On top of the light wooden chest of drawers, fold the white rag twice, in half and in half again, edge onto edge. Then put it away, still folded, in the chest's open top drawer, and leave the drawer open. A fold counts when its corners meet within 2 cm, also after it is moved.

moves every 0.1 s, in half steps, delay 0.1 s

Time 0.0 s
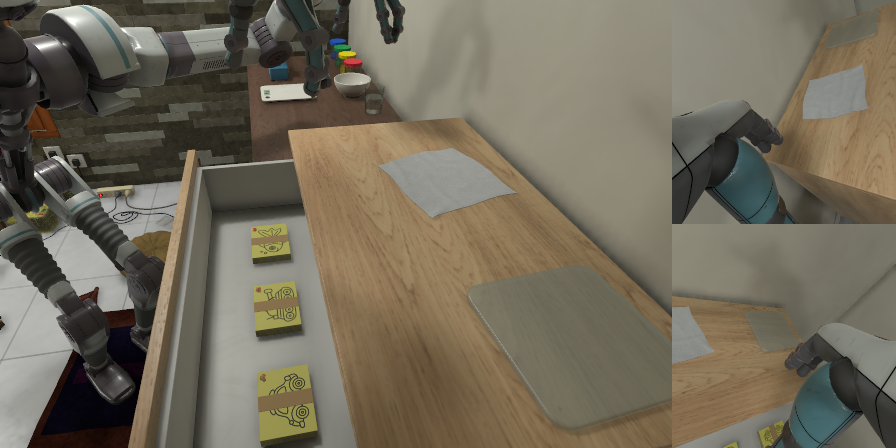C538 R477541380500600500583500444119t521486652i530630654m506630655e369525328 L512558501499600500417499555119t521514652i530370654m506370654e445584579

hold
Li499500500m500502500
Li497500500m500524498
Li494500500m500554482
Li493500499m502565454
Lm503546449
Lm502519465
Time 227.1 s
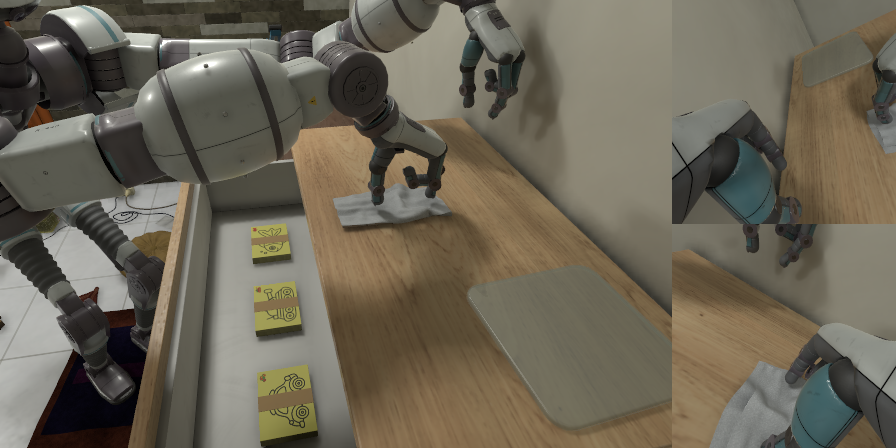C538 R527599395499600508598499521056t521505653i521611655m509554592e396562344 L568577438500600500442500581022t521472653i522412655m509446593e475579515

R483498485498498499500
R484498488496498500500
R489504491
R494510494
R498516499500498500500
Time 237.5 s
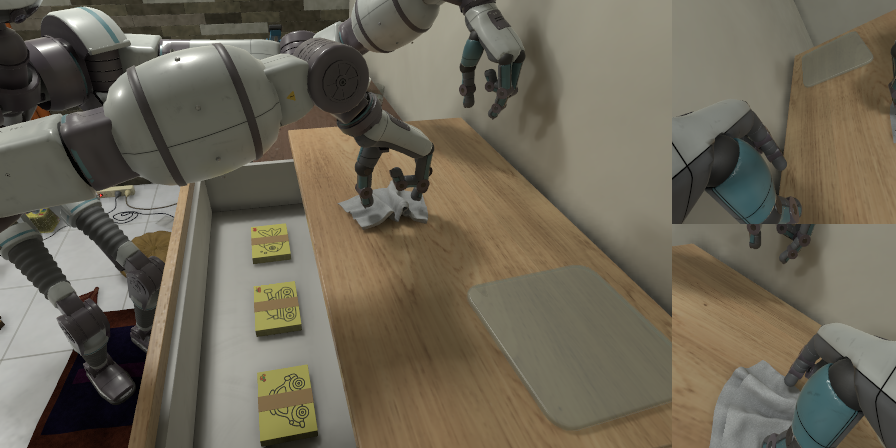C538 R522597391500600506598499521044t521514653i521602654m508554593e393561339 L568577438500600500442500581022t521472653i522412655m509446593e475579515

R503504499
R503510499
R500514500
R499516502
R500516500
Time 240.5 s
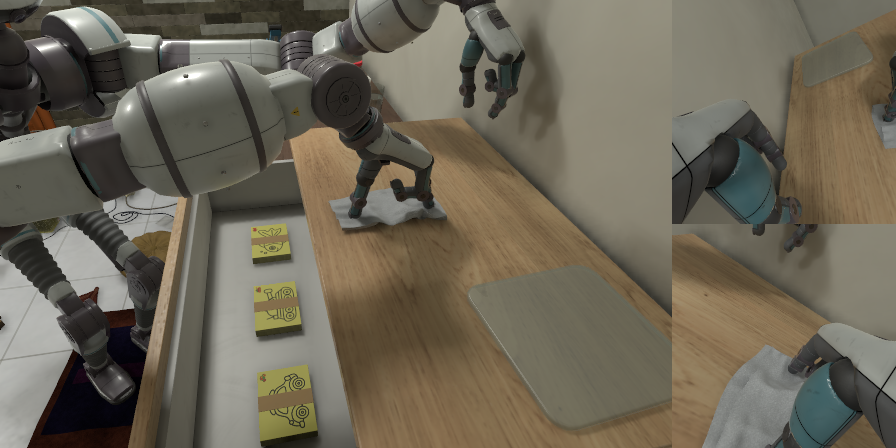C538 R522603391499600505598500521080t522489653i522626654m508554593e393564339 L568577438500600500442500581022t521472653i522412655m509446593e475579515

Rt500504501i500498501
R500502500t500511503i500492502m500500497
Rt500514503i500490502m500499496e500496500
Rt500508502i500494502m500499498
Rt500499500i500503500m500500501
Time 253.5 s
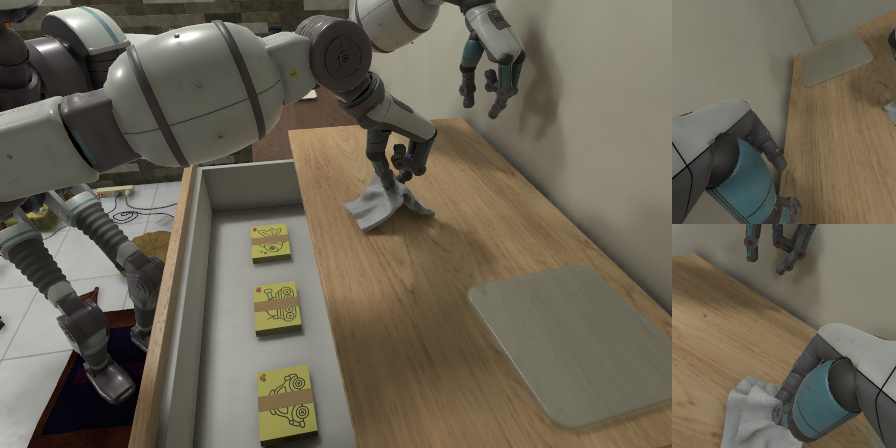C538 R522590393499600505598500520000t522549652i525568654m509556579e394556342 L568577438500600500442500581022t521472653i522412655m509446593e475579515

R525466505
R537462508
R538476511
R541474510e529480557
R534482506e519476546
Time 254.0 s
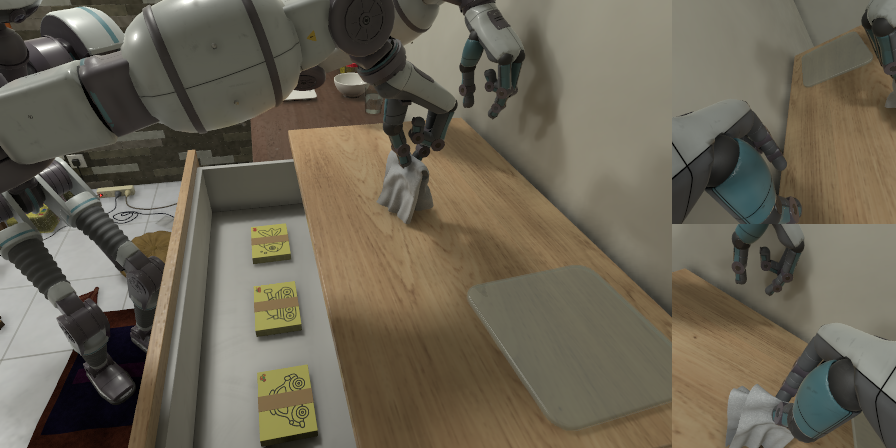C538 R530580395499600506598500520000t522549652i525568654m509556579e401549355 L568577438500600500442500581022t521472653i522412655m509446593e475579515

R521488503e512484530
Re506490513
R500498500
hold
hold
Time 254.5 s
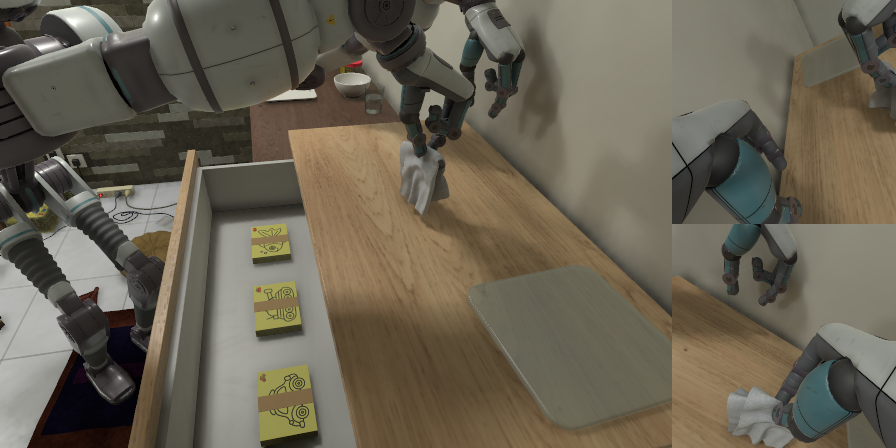C538 R534577396499600505598500520000t522549652i525568654m509556579e402547359 L568576438500600500442500581022t521472653i522412655m509446593e475579515

hold
hold
R500498500
R503498499
hold
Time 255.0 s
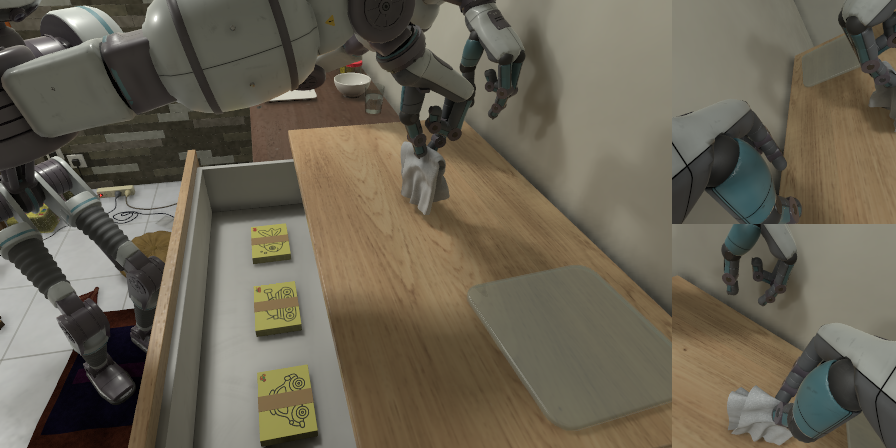C538 R534578396499600505598500520000t522549652i525568654m509556579e402547359 L568577438500600500442500581022t521472653i522412655m509446593e475579515

hold
hold
hold
hold
hold
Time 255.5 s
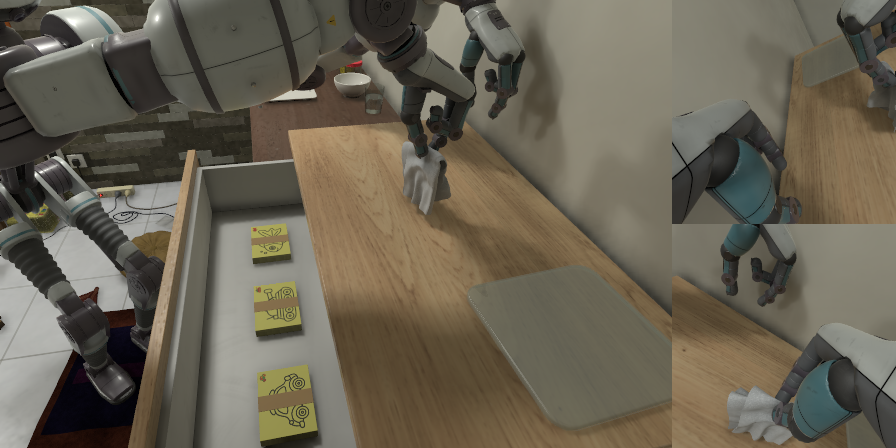C538 R535577396499600505598500520000t522549652i525568654m509556579e402547360 L568577438500600500442500581022t521472653i522412655m509446593e475579515

hold
hold
hold
hold
hold
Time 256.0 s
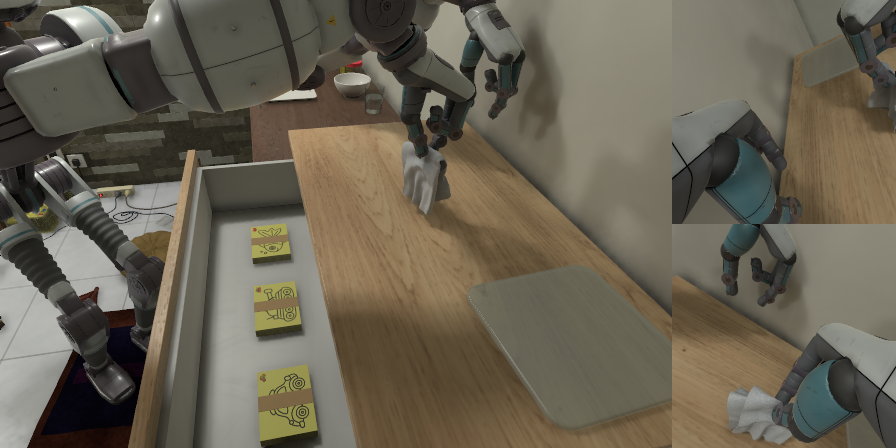C538 R535577396499600505598500520000t522549652i525568654m509556579e402547360 L568577438500600500442500581022t521472653i522412655m509446593e475579515

R497506498501500494500
R490514497502500485500
R476526493504500477500
R463532492506500474500
R452534490506500478500
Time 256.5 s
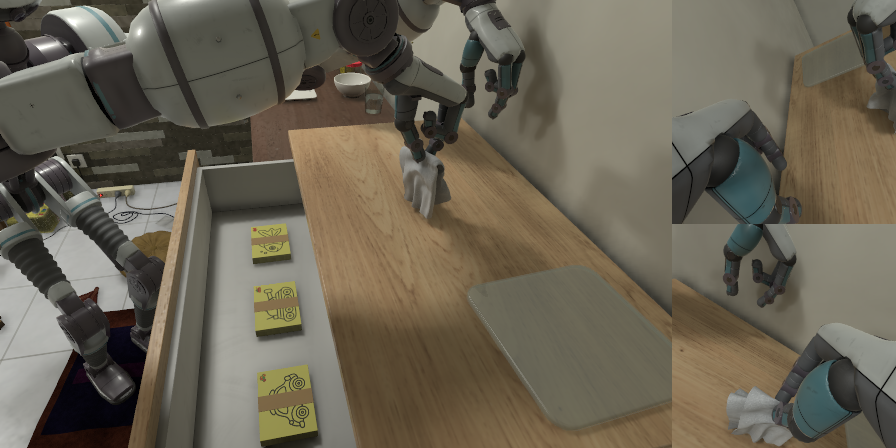C538 R532581395512599507597487520000t522549652i525568654m509556579e394551343 L568577439500600500442500581022t521472653i522412655m509446593e475579515

R445532491506500482500e437516418
R444536492504498489500
R445534491501498494500
R448536490501500498500
R450534491 L502502501
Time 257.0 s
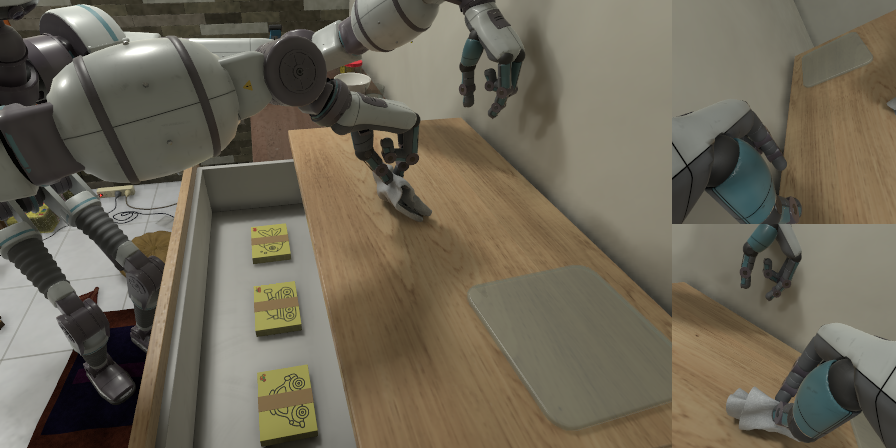C538 R518590393525596509595474519000t522549652i525568654m509556579e379556325 L568577438500600500442500581022t521472653i522412655m509446593e475579515

R454532491
R457526491e468504472
R460522493 L500498500
R466520494
R475514495
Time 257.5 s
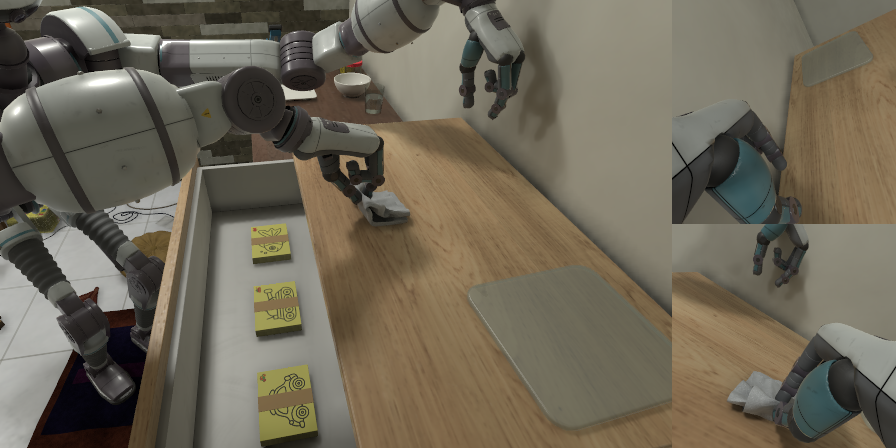C538 R507597390525596510595474519000t522549652i525568654m509556579e372558319 L568577439500600500442500581022t521472653i522412655m509446593e475579515

R483510497
hold
R498502499
hold
hold
R502500501499500506500
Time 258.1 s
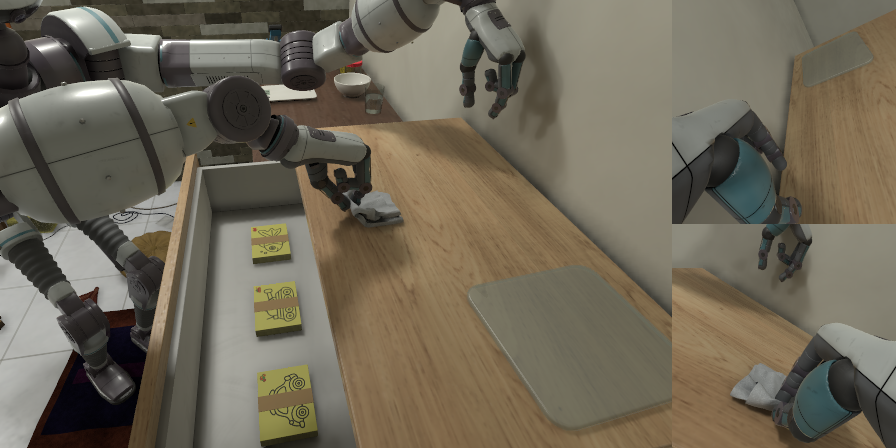C538 R503599389524596510595474519000t522549652i525568654m509556579e369559316 L568577438500600500442500581022t521472653i522412655m509446593e475579515

R504498500497500512500
R506498501498500520500
R506498501496500526500
R508496502494500529500
R509496501493500528500
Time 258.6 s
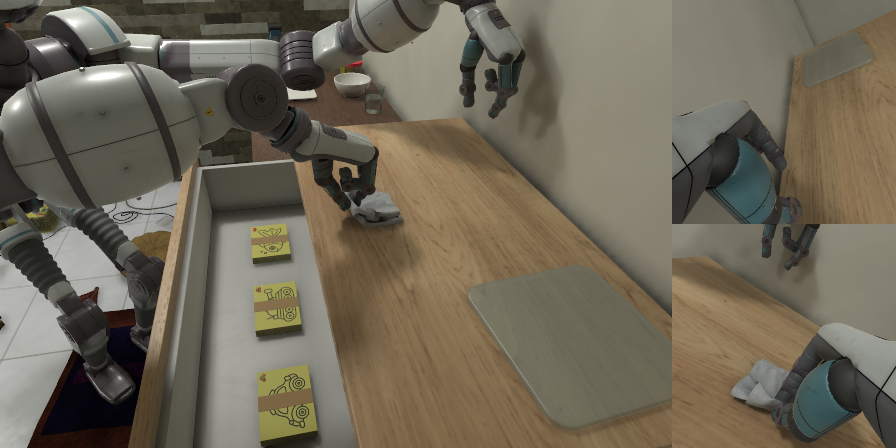C538 R504599389508599507598491520000t522549652i525568654m509556579e377554323 L568577438500600500442500581022t521472653i522412655m509446593e475579515

R506498501494500529500
R506500501494500529500e541478545
R506498501494500522500
R503498502495500516500
hold
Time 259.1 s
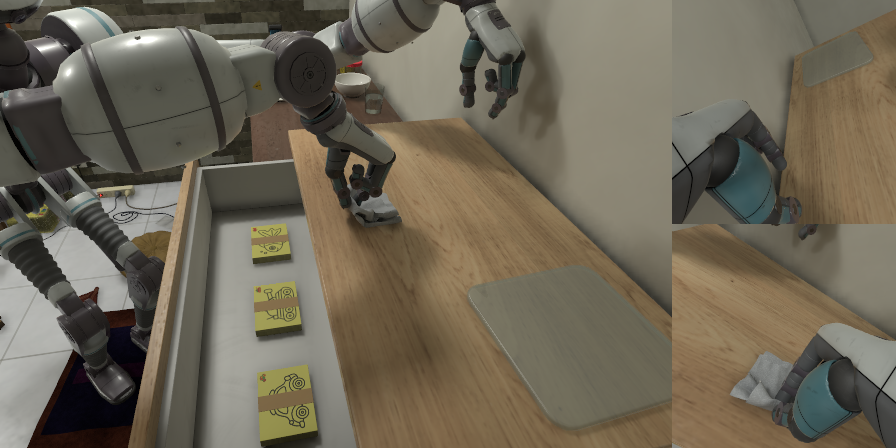C538 R504599390484599502597515520000t522549652i525568654m509556579e386550334 L568577438500600500442500581022t521472653i522412655m509446593e475579514

L498500499
hold
hold
R506494501499500497500
R514486504501500494500
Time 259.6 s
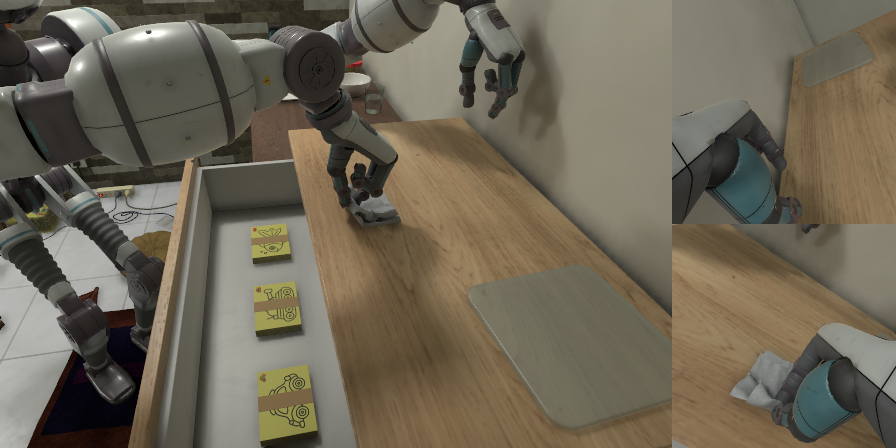C538 R504599390482598502597517520000t522549652i525568654m509556579e386550334 L568577438500600500442500581022t521472653i522412655m509446593e475579515

R523474504503500488500
R531466507504500481500
R536462510504500481500
R542460511502500485500e510486518
R547460511502500489500
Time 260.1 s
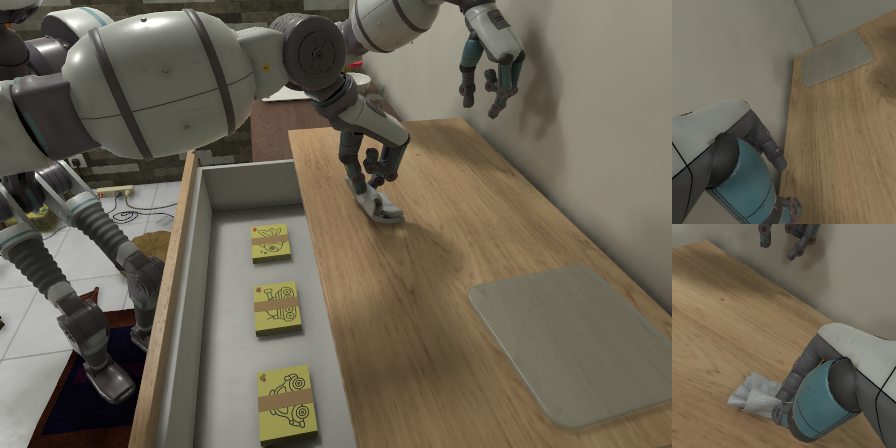C538 R511592391494600504598505520000t522549652i525568654m509556579e387550335 L568577438500600500442500581022t521472653i522412655m509446593e475579515

R549458511501500494500 L502500501
R549464511
R549466508
R546472509
R541476510
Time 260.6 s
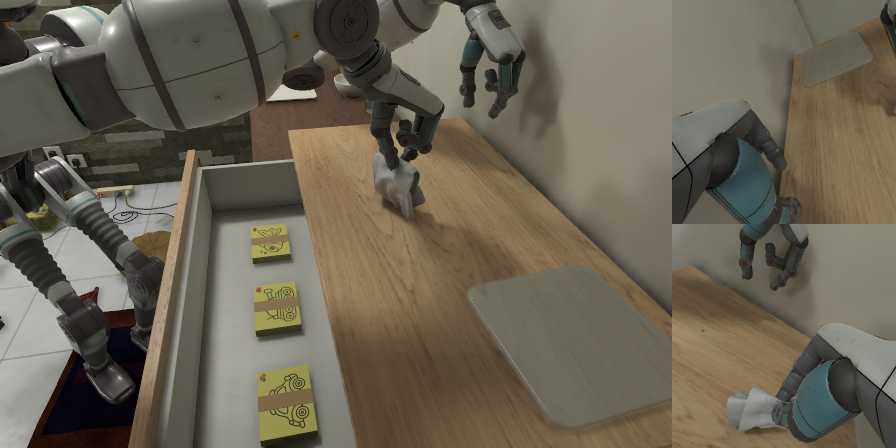C538 R525581394498600506598501520000t522549652i525568654m509556579e395547347 L568577438500600500442500581022t521472653i522412655m509446593e475579515

R531486507
R521492503
R511496502
hold
hold
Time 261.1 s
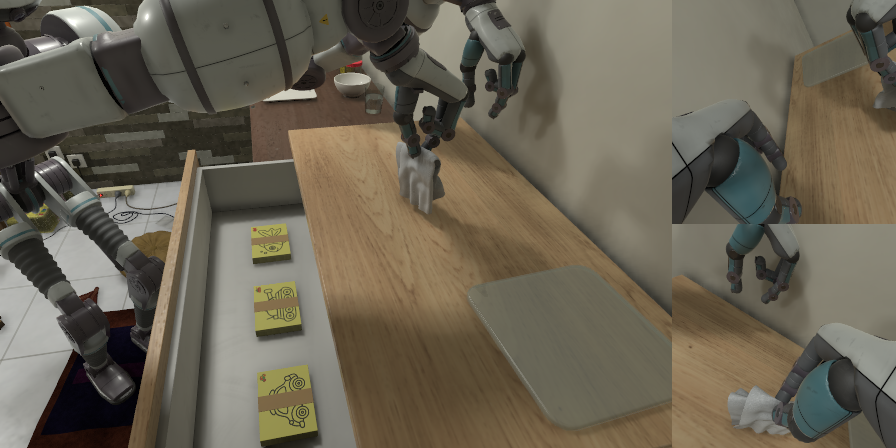C538 R532578396498600506598501520000t522549652i525568654m509556579e401546357 L568577438500600500442500581022t521472653i522412655m509446593e475579515

hold
hold
hold
hold
hold
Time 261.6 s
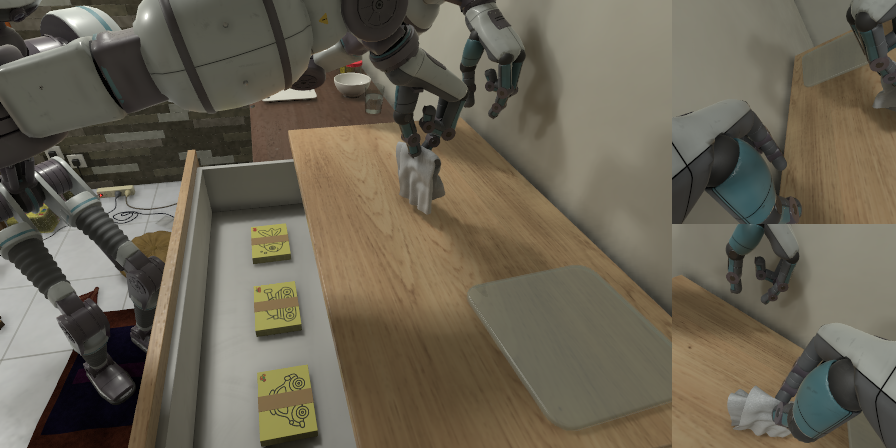C538 R532578396499600505598500520000t522549652i525568654m509556579e401546357 L568577439500600500442500581022t521472653i522412655m509446593e475579515

hold
hold
hold
R500508500499500502500
R501516498500500504500
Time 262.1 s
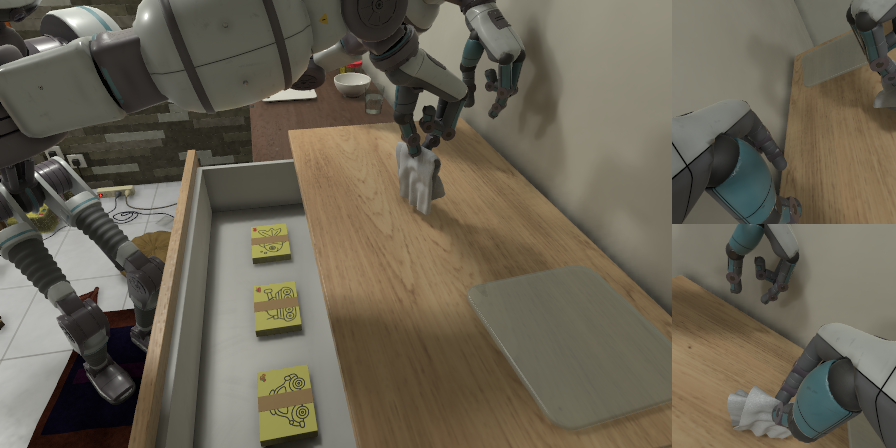C538 R532578396499600505598500520000t522549652i525568654m509556579e401546357 L568577439500600500442500581022t521472653i522412655m509446593e475579515

R500526500498500508500
R502532501497500510500
R502530501497500510500e512504519 Le500502500
R501520498499500506500e508500514
R498510499
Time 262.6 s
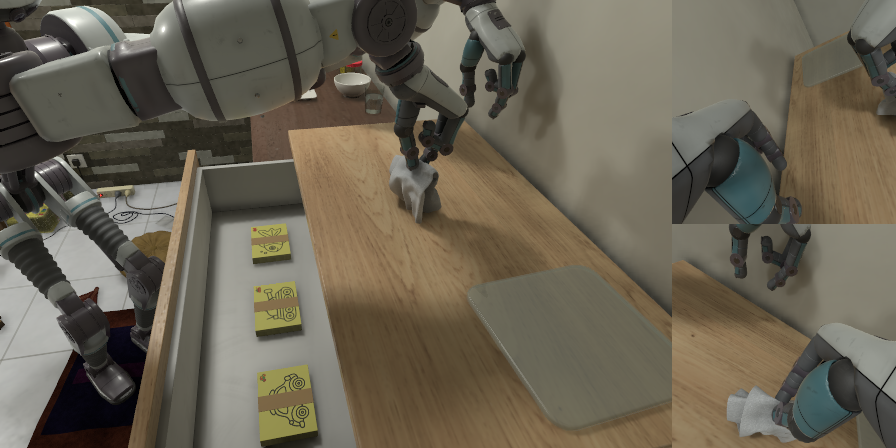C538 R532584396492600503598507520000t522549652i525568654m509556579e403548360 L568577438500600500442500581022t521472653i522412655m509446593e475579515

hold
hold
hold
R502500501
hold
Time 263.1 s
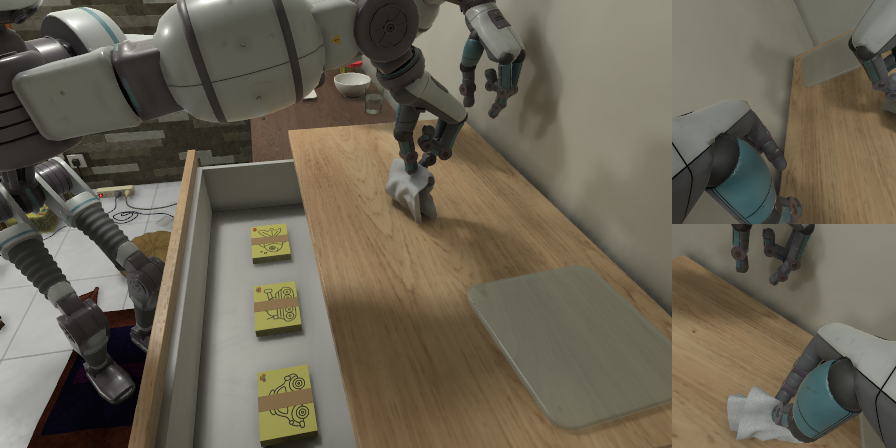C538 R532585396491600503598508520000t522549652i525568654m509556579e403548361 L568576439500600500442500581022t521472653i522412655m509446593e475579514

hold
hold
hold
R492502498501500498500
R481506496502500492500
R468510491504500486500
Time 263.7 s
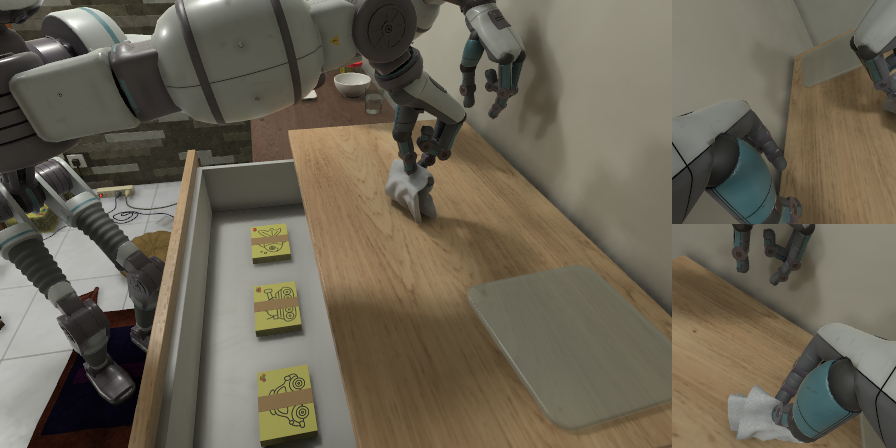C538 R530586396494600504598506520000t522549652i525568654m509556579e401549356 L568577439500600500442500581022t521472653i522412655m509446593e475579514

R456516488504500481500
R449522488504500477500
R446526489506500478500
R448528490507500481500e433512421
R450528491506500482500e439512434 Le499500502
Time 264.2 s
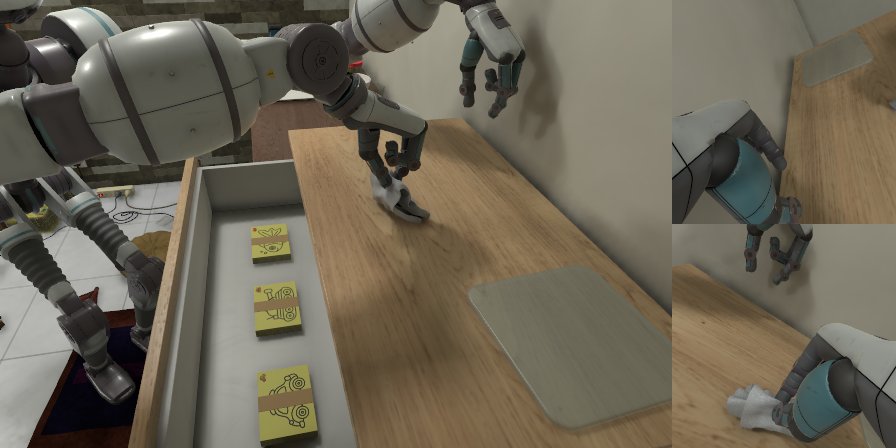C538 R518592393513599507597485519000t522549652i525568654m509556579e384552331 L568577438500600500442500581022t521472653i522412655m509446593e475579514

R451526492504498486500
R456526492503498490500
R461524491502500492500
R466522494503500495500
R474516496502500497500
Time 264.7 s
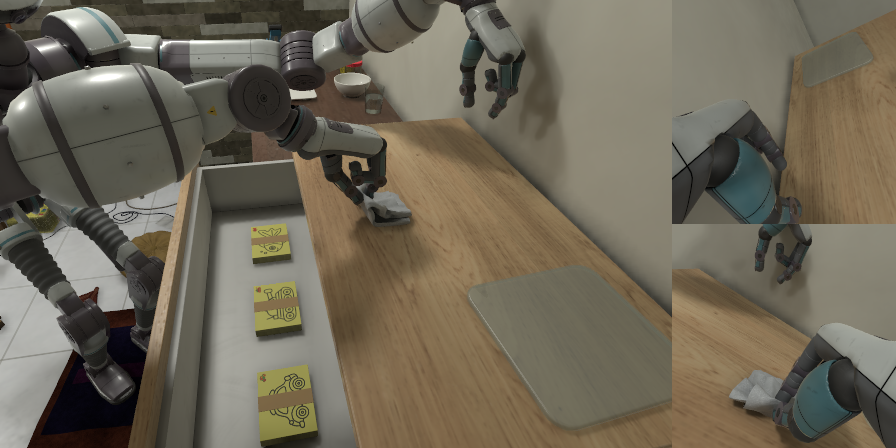C538 R507598390524597510595475519000t522549652i525568654m509556579e372557319 L568577438500600500442500581022t521472653i522412655m509446593e475579515

R484510495
R494504499
hold
hold
hold
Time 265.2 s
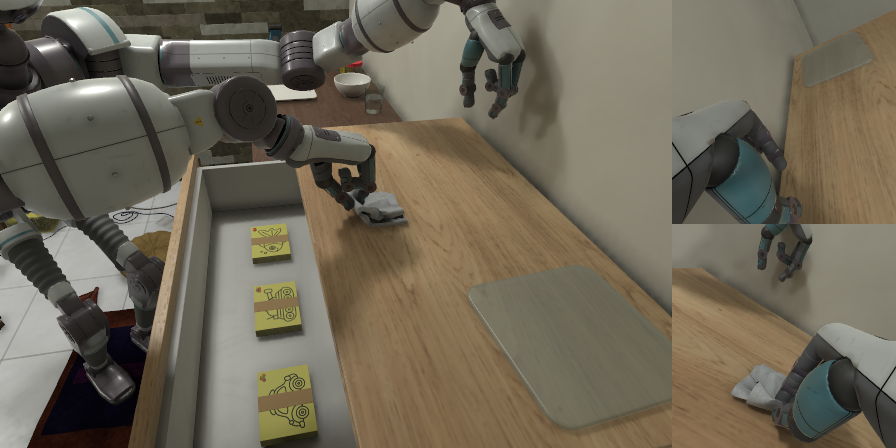C538 R505599390524597510595474519000t522549652i525568654m509556579e371557317 L568577438500600500442500581022t521472653i522412655m509446593e475579514

R506494501500500504500
R517486503498500508500
R531474507497500512500e535470535
R541464510496500519500
R547458511495500520500
